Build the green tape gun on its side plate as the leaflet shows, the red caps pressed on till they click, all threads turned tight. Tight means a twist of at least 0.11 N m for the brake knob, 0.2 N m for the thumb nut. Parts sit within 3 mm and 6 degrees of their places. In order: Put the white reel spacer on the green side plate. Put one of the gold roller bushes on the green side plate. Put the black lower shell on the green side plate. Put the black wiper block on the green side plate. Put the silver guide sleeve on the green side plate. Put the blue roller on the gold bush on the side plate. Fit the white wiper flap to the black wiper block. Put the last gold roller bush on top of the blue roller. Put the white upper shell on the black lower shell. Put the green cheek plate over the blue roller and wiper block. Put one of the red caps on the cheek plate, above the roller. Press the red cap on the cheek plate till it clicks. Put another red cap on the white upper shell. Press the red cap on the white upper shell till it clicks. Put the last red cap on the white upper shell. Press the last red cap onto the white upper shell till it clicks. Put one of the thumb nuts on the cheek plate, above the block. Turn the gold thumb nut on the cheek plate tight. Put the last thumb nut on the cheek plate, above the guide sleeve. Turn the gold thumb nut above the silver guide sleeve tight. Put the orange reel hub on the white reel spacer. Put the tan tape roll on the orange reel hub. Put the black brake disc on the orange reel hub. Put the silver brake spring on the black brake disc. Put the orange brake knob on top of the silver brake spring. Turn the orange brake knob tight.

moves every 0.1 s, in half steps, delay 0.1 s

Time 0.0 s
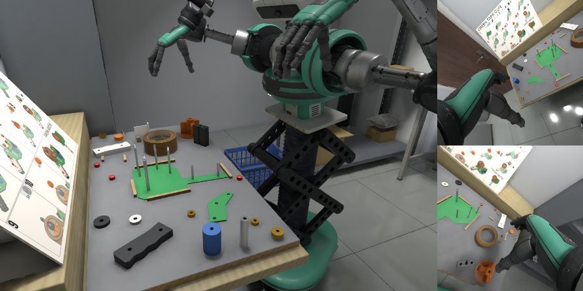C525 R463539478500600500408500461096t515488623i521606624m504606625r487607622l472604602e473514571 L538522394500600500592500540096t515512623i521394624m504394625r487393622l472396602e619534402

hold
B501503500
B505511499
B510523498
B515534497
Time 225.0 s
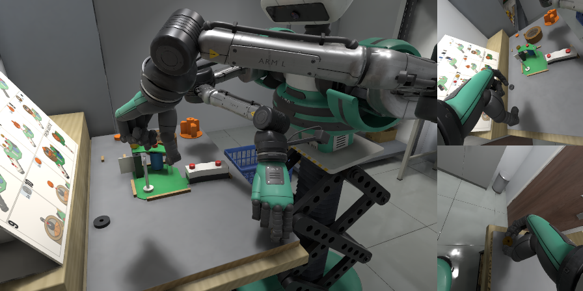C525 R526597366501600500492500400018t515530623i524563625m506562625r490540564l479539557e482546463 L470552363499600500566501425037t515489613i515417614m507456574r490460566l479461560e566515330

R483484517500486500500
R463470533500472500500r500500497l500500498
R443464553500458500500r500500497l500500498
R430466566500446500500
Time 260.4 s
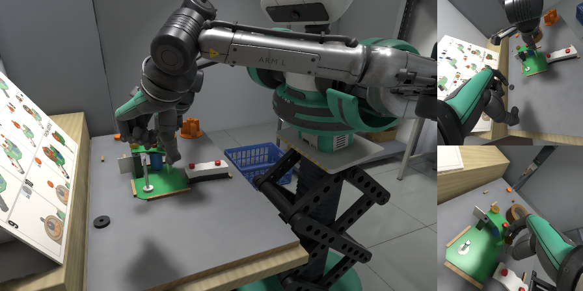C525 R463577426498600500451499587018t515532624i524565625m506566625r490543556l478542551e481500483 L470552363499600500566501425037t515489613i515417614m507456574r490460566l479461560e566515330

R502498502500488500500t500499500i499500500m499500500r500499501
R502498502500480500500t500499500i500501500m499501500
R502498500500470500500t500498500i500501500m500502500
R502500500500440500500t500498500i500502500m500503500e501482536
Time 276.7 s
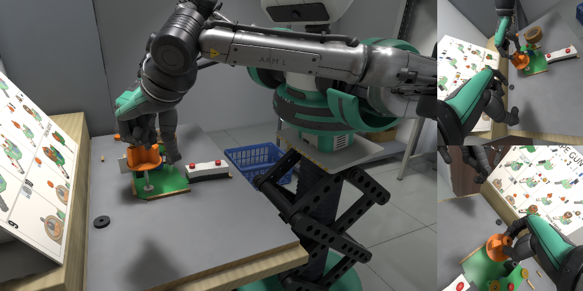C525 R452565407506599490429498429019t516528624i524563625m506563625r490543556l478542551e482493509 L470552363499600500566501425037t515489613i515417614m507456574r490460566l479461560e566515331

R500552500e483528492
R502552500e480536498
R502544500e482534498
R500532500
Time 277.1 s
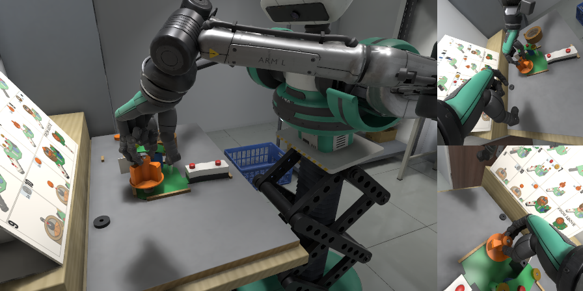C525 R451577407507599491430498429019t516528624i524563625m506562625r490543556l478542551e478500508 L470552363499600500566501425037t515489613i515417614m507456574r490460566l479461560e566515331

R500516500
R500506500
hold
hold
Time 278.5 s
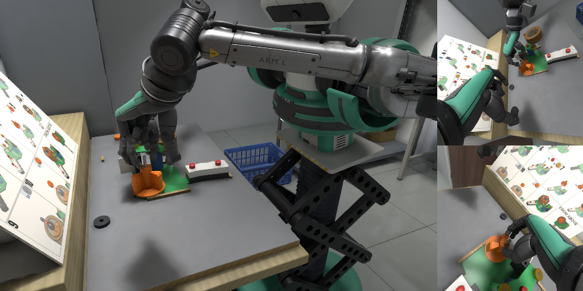C525 R451576407506599490430498429034t516522624i524570625m507570625r490542559l478541553e477501509 L470552363499600500566501425037t515489613i515417614m507456574r490460566l479461560e566515331

Rt499500500l500499504
Rr500500503l500500502
Rr500500502l500500502
Rr500500502
Rt500494501i500509500m500504500r500499503
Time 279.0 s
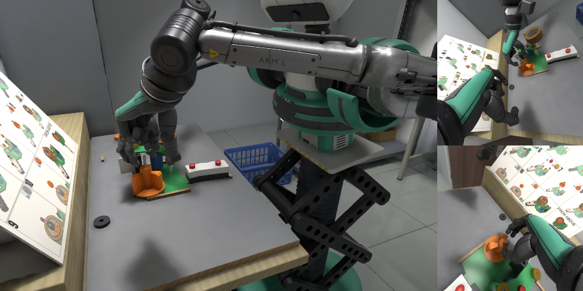C525 R452576407506599490430498429035t515522624i524572625m507571625r490541564l478540557e478501509 L470552363499600500566501425037t515489613i515417614m507456574r490460566l479461560e566515331

Rt499475500i499527497m500520499r499501516l501498505
Rt499457493i498545489m499540493r497522541l500505530
Rt500454486i497543485m498546487r496565546l495539547
Rt499467485i498533484m497538485r497588523l489579527
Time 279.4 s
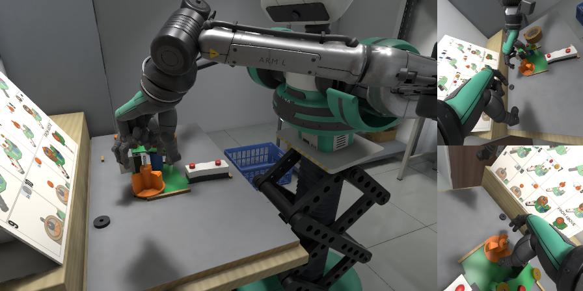C525 R452576407506599490430498429096t514483620i522613617m506608620r488560606l478543588e478501509 L470552363499600500566501425037t515489613i515417614m507456574r490460566l479461560e566515331

R500498500t498482487r500570500l491581496
Rt501493493m499511493l494551478
Rt502496495r501509494
R500496502t502502502i500496503m500497503r500497503l503496504
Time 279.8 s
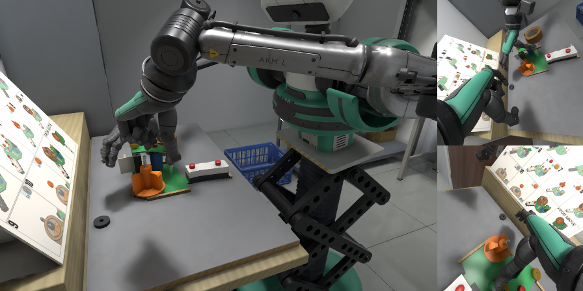C525 R451576407506599490430498429096t514465607i521630607m504630608r487629606l470624585e478501509 L470552363499600500566501425037t515489613i515417614m507456574r490460566l479461560e566515331

R499480512t501511509i500491508m500490509r500490508l502490510
R500466526502498500500i500487510m500488510r500488509l502494507
R501472558502494502500t500510507i500490508m500495504r500495504l500496504e515490556
R500490588504492502500m500495503r500496503e519500582
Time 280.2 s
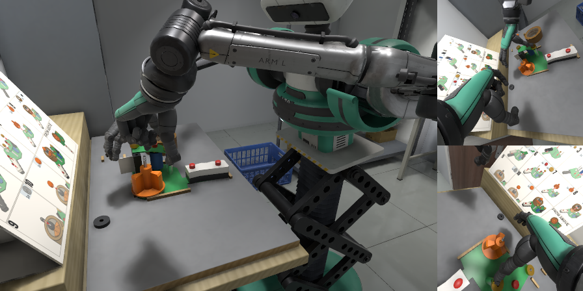C525 R451571410506599491430498428096t515474615i521620616m504620617r487620613l472614595e478500512 L470552363499600500566501425037t515489613i515417614m507456574r490460566l479461560e566515331

R501500600504492502500t500498499i500498500m500498500e520520598
R501502602506492503500t500493496i500499501m500498502r500498501e519542602
R499502602506492503500t500499499m500498501r500499501
R499502602506490503500t500503502i500500501e536556601
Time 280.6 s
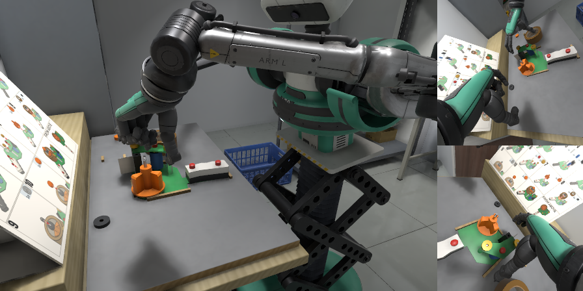C525 R451571432504600494435498424096t515473615i521616618m504618618r487617615l472614595e483504532 L470552363499600500566501425037t515489613i515417614m507456574r490460566l479461560e566515331

R501502602506490503500t500504502
R501504604506492503500t500503502i500499500
R499504600506492503500t500499500
R500512594504492502500t500501500
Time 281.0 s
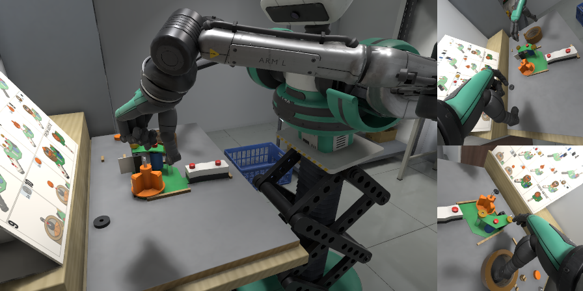C525 R451571454502600497440499420096t515477617i521615619m504616619r487617616l472614595e492516553 L470552363499600500566501425037t515489613i515417614m507456574r490460566l479461560e566515330

R500534568504494500500
R501554540504496500500t500501500
R501558516
R502548504
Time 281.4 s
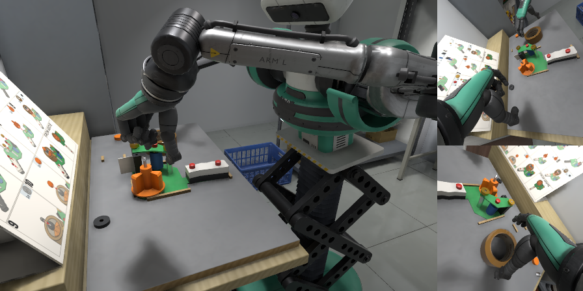C525 R451581466501600499443499418096t515478617i521615619m504616619r487617616l472614595e501527563 L470552363499600500566501425037t515489613i515417614m507456574r490460566l479461560e566515330

R502528500
R500510500
hold
hold
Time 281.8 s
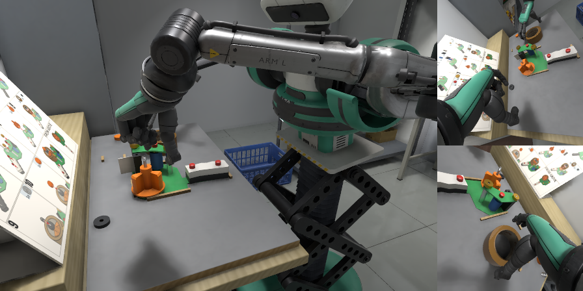C525 R451585466501600499443500418096t515478617i521615619m504616619r487617616l472614595e501528563 L470552363499600500566501425037t515489613i515417614m507456574r490460566l479461560e566515331

R500514502
R500528502e500514502 Le500498500
R500534502e500516500
R500530502e498512498
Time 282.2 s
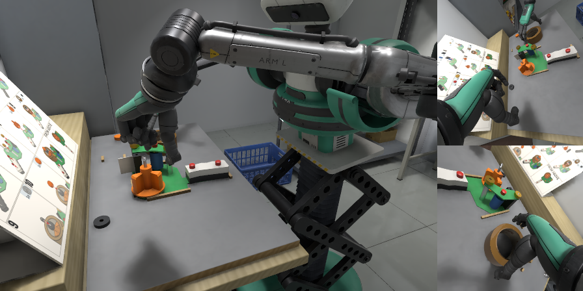C525 R451588466501600499443500418096t515478617i521615619m504616619r487617616l472614595e501529563 L470552363499600500566501425037t515489613i515417614m507456574r490460566l479461560e566515331

R500516500500500502500
R502504500
hold
hold
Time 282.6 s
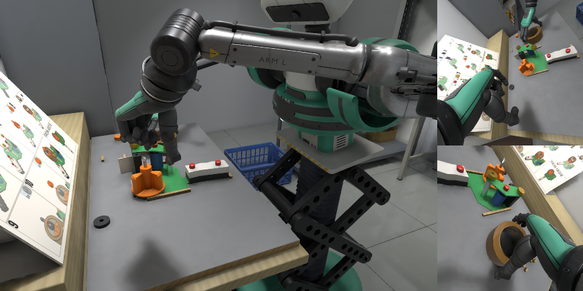C525 R451592466500600499443499418096t515478617i521615619m504616619r487617616l472614595e501530563 L470552363499600500566501425037t515489613i515417614m507456574r490460566l479461560e566515331

Rt500502502i500497502m500498502r500496502l500497502
Rt500508505i500492505m500493505r500491505l500492506
Rt500511506i500488506m500489506r500487505l500490507
Rt500511505i500488505m500488504r500488504l501490506
Rt500504501i500498501m500500499r500496502l501496503
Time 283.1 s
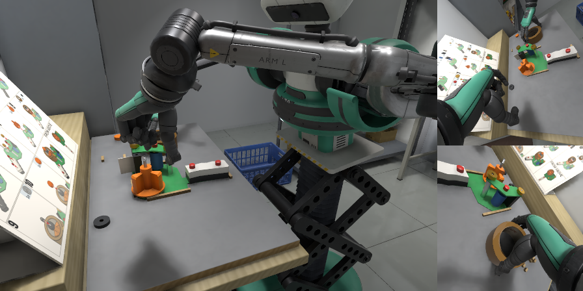C525 R451591466500600499443499418096t515483621i521609623m504607625r488605621l472604603e501530563 L470552363499600500566501425037t515489613i515417614m507456574r490460566l479461560e566515331

Rt501515504i499494502m500501499r500499501
Rt501528506i499488503m500498500
Rt501536507i499482505m500493502
R500498500t500532506r500495501
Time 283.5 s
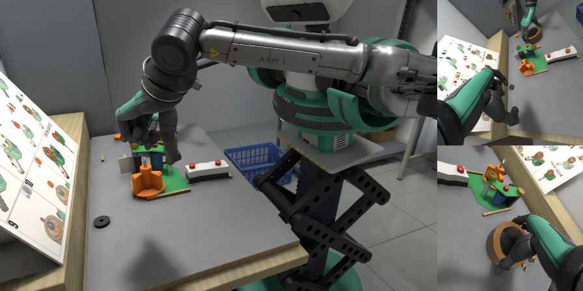C525 R451591467500600499443499418096t515487623i521609622m504609623r487605622l472603603e501530563 L470552363499600500566501425037t515489613i515417614m507456574r490460566l479461560e566515331

R498478500t500530504i499480506m500488502r501493502l500498501
R498452500i499478506m500487502
R500424498t499528504
R502406496
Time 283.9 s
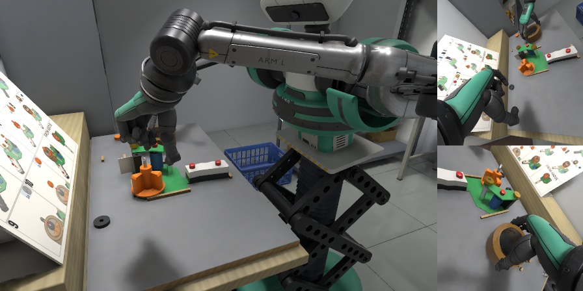C525 R451585467500600499443499418096t516490624i521607624m503608624r487605622l472601604e501530563 L470552363499600500566501425037t515489613i515417614m507456574r490460566l479461560e566515331

R503400486500502500500i499483504
R500404472
R501424446500504500500e461452461
R503444422500506500500e451438444
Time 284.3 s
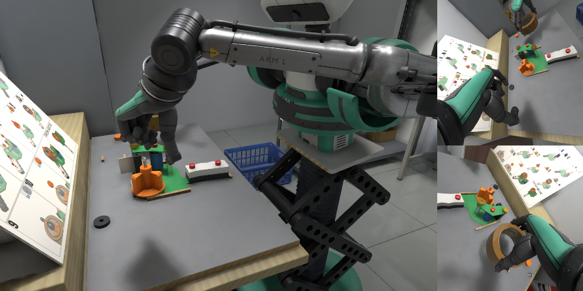C525 R451563460500600499442499419096t516489623i522606624m503607625r487604622l472601604e497523559 L470552363499600500566501425037t515489613i515417614m507456574r490460566l479461560e566515331

R504468408500508500500
R504486402500508500500
R505496398500508500500t498530504i499484504m501490501
R505498398500508500500
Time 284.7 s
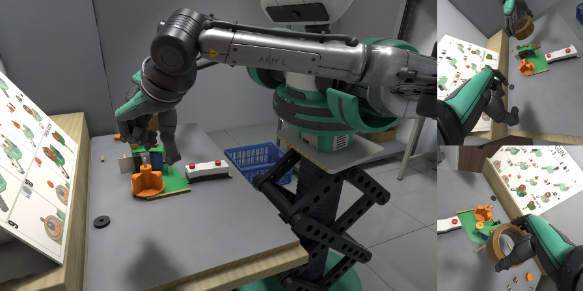C525 R452559443501600500438500422096t516489623i522606624m503607625r487604622l472601604e488514548 L470552363499600500566501425037t515489613i515417614m507456574r490460566l479461560e566515331

R505498400498508500500e464460407
R505500400498508500500
R502506402500508502500
R504516408500508502500
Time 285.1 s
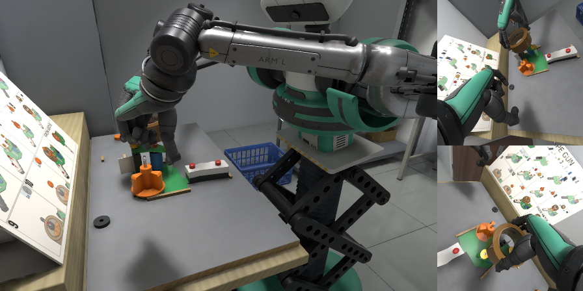C525 R453560419501600500433501426096t515489623i522607624m504607625r487605622l472601604e478505522 L470552363499600500566501425037t515489613i515417614m507456574r490460566l479461560e566515331

R502534424498508502500
R501554444e487508439
R501562468t498529504i498484504
R499556486
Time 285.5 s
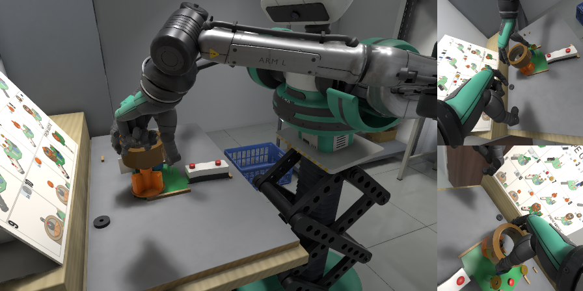C525 R454568406501600500430501429096t515489623i522607624m504607625r487605622l472601604e476505510 L470552363499600500566501425037t515489613i515417614m507456574r490460566l479461560e566515331

R500534498
hold
R500500502500502500500
hold
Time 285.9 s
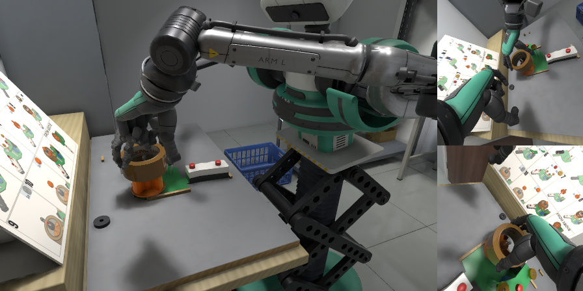C525 R454574405500600500430500429096t515489623i521607624m504607625r487605622l472601604e474508507 L470552363499600500566501425037t515489613i515417614m507456574r490460566l479461560e566515331

Rt498528504r502493501
R502498500498500500500
R502494502492500495500
R502490502487500491500
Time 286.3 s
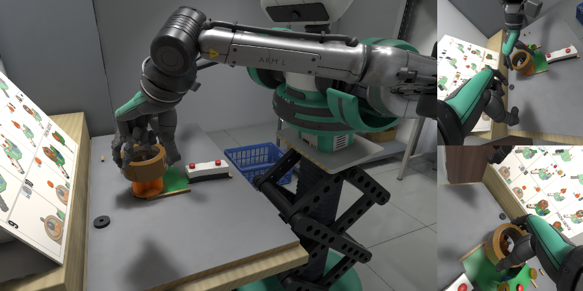C525 R454574405502600497429499429096t515489623i521607624m504607625r487605622l472601604e474509508 L470552363499600500566501425037t515489613i515417614m507456574r490460566l479461560e566515331

R502492502491500493500
hold
hold
Rr502492502
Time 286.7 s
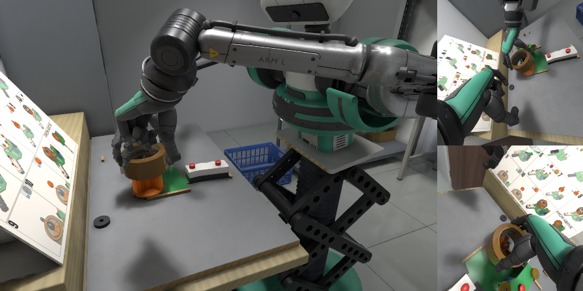C525 R454573405505600493429499429096t515489623i521607624m504607625r487605622l472601604e474510510 L470552363499600500566501425037t515489613i515417614m507456574r490460566l479461560e566515331

hold
R500504500498500504500
R502508500497500510500
R504510500
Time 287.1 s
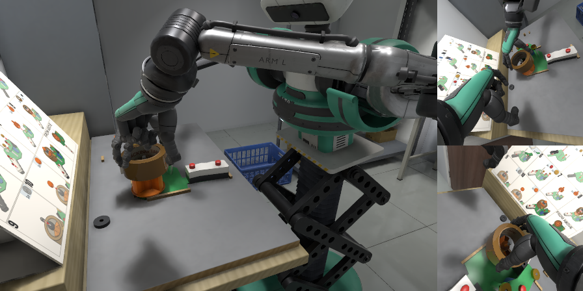C525 R454574405502600492429496429096t515489623i521606624m504607625r487605622l472601604e474510511 L470552363499600500566501425037t515489613i515417614m507456574r490460566l479461560e566515331

R502510500
R500518500
R500528500e497508492
R502538500e497508494
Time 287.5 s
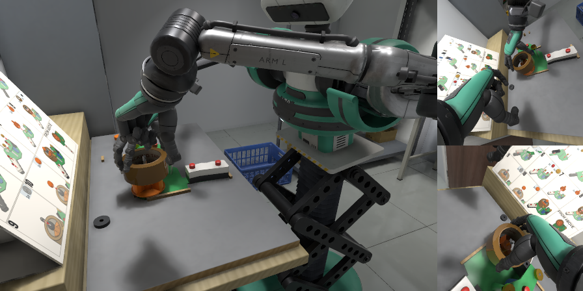C525 R454577405501600492429495429096t515489623i521606624m504607625r487605622l472601604e474511510 L470552363499600500566501425037t515489613i515417614m507456574r490460566l479461560e566515331

R502540500
R502534500
R500520500
R500510502
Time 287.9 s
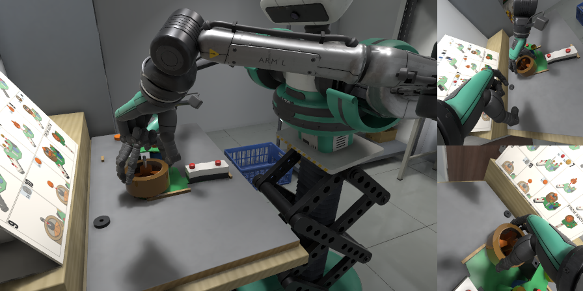C525 R454585405501600492429495429096t515489623i521606624m504607625r487605622l472601604e473514509 L470552363499600500566501425037t515489613i515417614m507456574r490460566l479461560e566515331

hold
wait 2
Rt499516504i498491503m500494501r502495501
R500496500t500503501i500499501m500499501r500499500
R500494500t501500500i500501500m500501500r500501500l500501499
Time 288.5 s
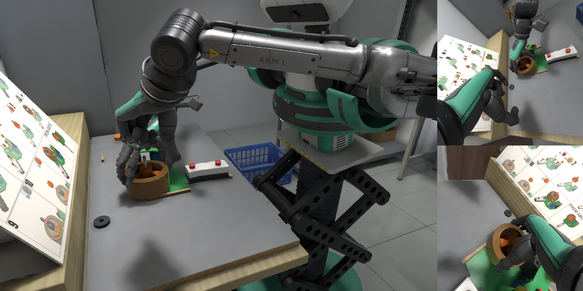C525 R454586405501600492429495429096t515486622i521607624m504608625r487605622l472601604e472514509 L470552363499600500566501425037t515489613i515417614m507456574r490460566l479461560e566515331

R500492500t500500501i500503499m500502499r500502499l500502499
R500480500t499500500i500505498m500503498r500503499l500503498
R500470500t499499500i500503498m500503498r500503498l500503498
R502468500t500494497i500504497m500505497r500506497l500507496
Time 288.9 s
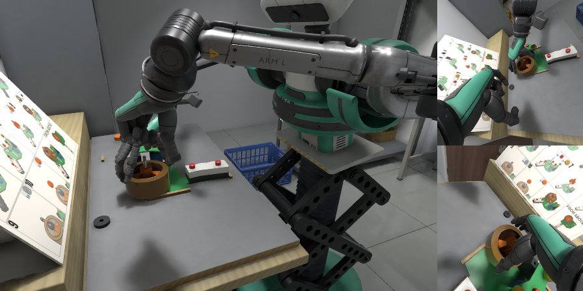C525 R454583405501600492429495429096t514486622i522610622m504610624r487607621l472603603e473514509 L470552363499600500566501425037t515489613i515417614m507456574r490460566l479461560e566515331

R502472500t500493497i500502498m500503498
Rt501496497i500501499m500501499
R500494500t500499499
Rm500499501
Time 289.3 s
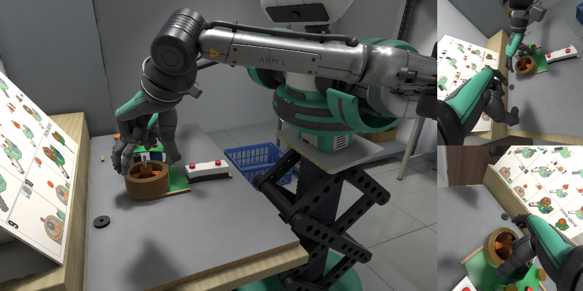C525 R454579405501600492429495429096t515481620i522612621m504613622r487612619l472610599e473512510 L470552363499600500566501425037t515489613i515417614m507456574r490460566l479461560e566515331

Rt500501500
Ri499500500
Rt500501501i498499501m500493501r500499500
Rt500502502i497497502m500469498r500478502l500492504
Rt500504503i495495503m501440476r501445490l502465508
Rt500506502i495494502m502442459r503432460l506435489
